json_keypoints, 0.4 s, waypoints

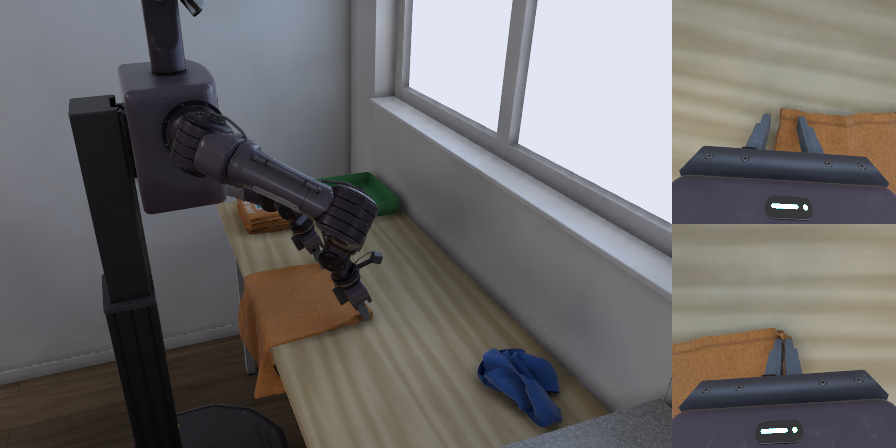R 435 -162 17, 37 0 -93, 1 -100 0, 3. L 422 135 17, 38 1 -92, 2 -100 0, 38. Base. Camera -65 -1270 892, 32 83 -45, 93 -36 -1
{"right": {"points": [390.0, -162.8, 128.1, 434.8, -150.7, 16.8, 435.1, -173.8, 16.8]}, "left": {"points": [376.5, 133.9, 127.6, 423.0, 106.0, 16.7, 421.9, 163.9, 16.9]}, "base": [0.0, 0.0, 0.000]}

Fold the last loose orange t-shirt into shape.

{"right": {"points": [390.0, -162.8, 125.5, 434.2, -151.2, 14.0, 434.5, -172.8, 14.0]}, "left": {"points": [376.9, 129.4, 124.2, 423.3, 106.8, 13.2, 422.4, 154.5, 13.4]}, "base": [0.0, -0.1, 0.000]}
